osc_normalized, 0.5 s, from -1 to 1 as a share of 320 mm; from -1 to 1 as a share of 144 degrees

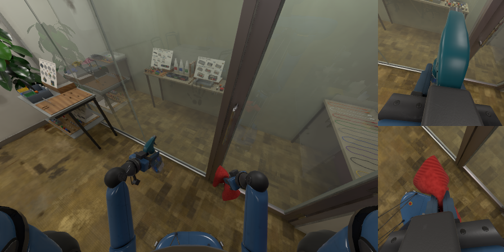R 388 -209 254, 39 21 -90, 47 -88 0, 13. L 490 190 357, 79 -38 -48, -43 -90 0, 38. Base. Camera 113 1 936, 71 0 -71, 0 -100 0

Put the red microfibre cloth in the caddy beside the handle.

[0.001, -0.001, -0.001, 0.000, 0.000, 0.000, 0.92, 0.000, 0.000, 0.000, 0.000, 0.000, 0.000, 0.41, 0.036, 0.403, 0.023]
